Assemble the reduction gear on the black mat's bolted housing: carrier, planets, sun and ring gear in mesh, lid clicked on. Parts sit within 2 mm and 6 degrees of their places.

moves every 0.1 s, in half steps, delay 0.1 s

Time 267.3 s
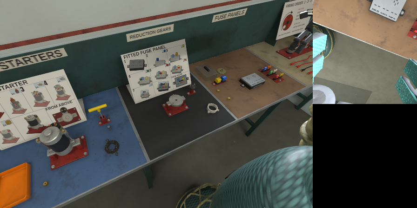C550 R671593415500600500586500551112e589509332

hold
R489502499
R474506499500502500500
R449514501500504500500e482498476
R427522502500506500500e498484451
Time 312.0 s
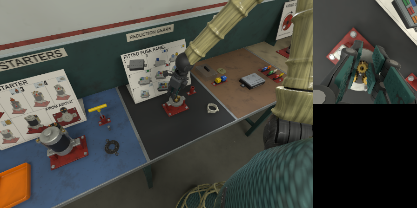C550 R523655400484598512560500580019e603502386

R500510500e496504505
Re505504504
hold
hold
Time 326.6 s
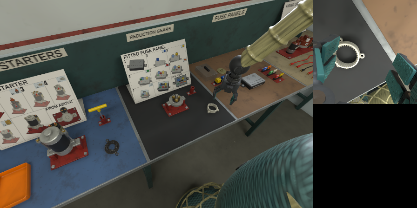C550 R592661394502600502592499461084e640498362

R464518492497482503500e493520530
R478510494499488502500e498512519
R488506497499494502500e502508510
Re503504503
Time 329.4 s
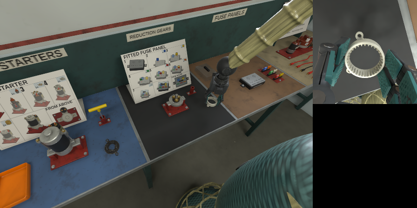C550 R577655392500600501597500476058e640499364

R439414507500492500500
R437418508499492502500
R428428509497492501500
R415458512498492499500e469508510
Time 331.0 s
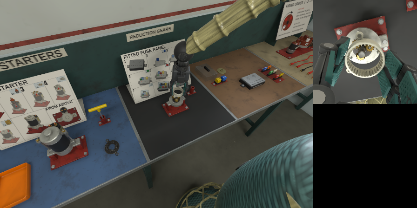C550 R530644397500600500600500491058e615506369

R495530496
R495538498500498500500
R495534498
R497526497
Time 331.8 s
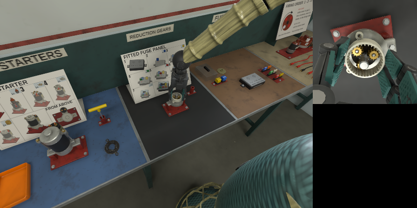C550 R529655396500600500600500492058e608510372

R500518500
R500512500
hold
hold
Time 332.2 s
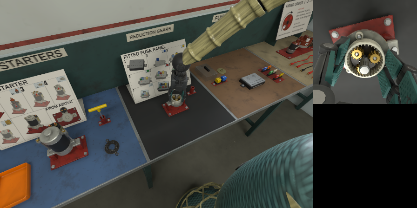C550 R529657396500600500600500492058e607511372

R500500500500500500512
hold
hold
R500500500
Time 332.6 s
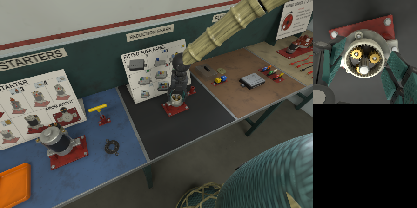C550 R529657396500600500600500492070e607511372

R500492500
R500476500e518492499
R500456500
R500444500
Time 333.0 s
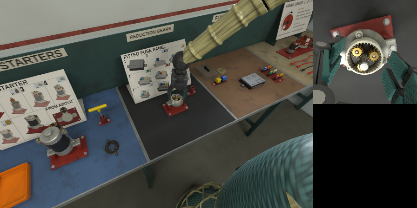C550 R529651396500600500600500492070e610509372

R510444507500500500478
R527456523
R549474542e559500511
R567490559e569510523
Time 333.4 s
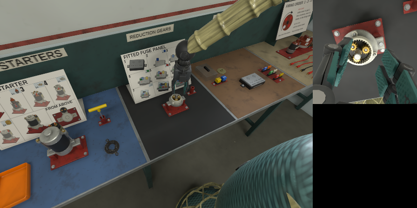C550 R534643401500600500600500492048e620506371

R577498566e570512525
R579502567e567514522
R577502566e564516518
R578502569e564516518
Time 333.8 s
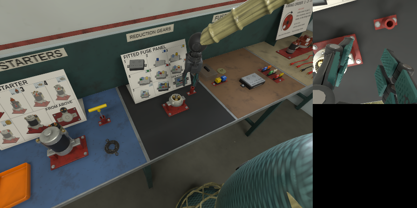C550 R551643416500600500600500492048e636509376

R580500570e563516516
R581502568e561518515
R579502567e560522514
R578500569
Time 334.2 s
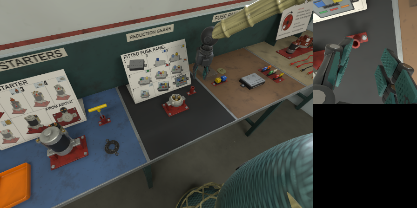C550 R570643434499600500600501492048e650514380

R580502570
R579504567e551526513
R577510566e550532516
R579516567e545534516
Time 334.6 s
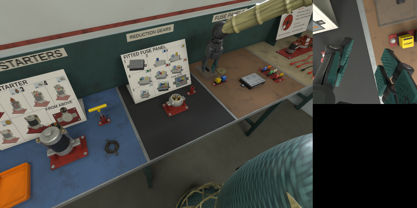C550 R587645450500600500600500492048e662520384

R576522565e540534518
R574530565e535538520
R574538565e531542523
R573542562e529544524
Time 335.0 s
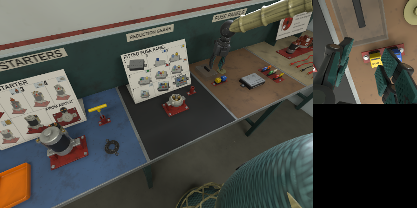C550 R604652465500600500600500492048e671529388

R571544561e525544522
R571544561e524548524
R565540556e520546523
R557536548e518540519
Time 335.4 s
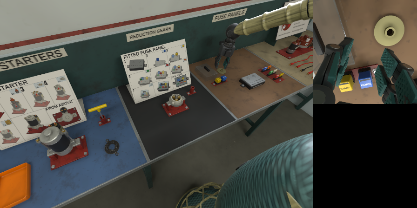C550 R618661478500600500600500492048e676539394

R542528537e511532514
R529516524e507520510
R514506513e502510505
R505502504
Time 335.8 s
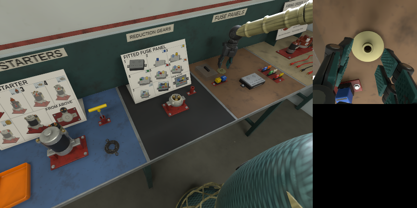C550 R624665483500600500600500492048e679544396

hold
hold
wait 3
R496496498
hold
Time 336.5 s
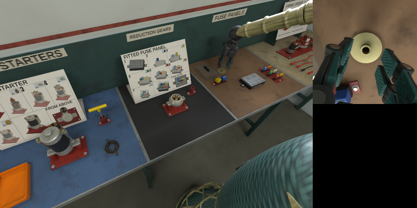C550 R624665483500600500600500492048e678544396

hold
hold
R500514500
R502528501
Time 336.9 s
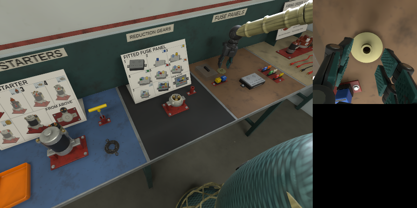C550 R623666483500600500600500492048e678545396

R502536501
R502538501
R501532498
R500522500
